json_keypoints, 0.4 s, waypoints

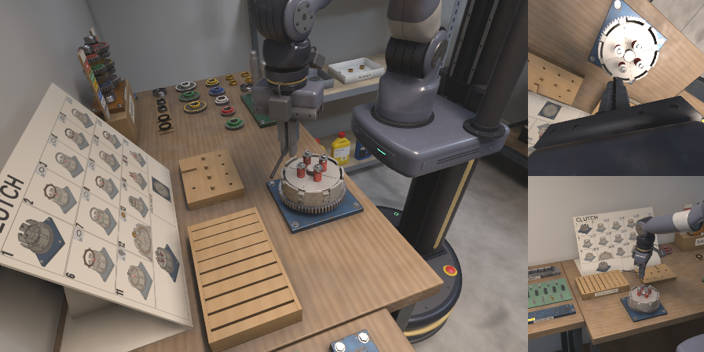R 464 181 1021, 2 3 -100, -75 66 1, 4. Base. Camera 635 630 1344, -20 -75 -63, -95 31 -8
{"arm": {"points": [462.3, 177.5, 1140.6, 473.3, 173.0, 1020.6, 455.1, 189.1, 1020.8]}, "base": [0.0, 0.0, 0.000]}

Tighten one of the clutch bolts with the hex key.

{"arm": {"points": [551.0, 164.9, 1093.7, 563.4, 179.1, 974.8, 543.4, 183.0, 974.9]}, "base": [0.0, -0.2, 0.000]}
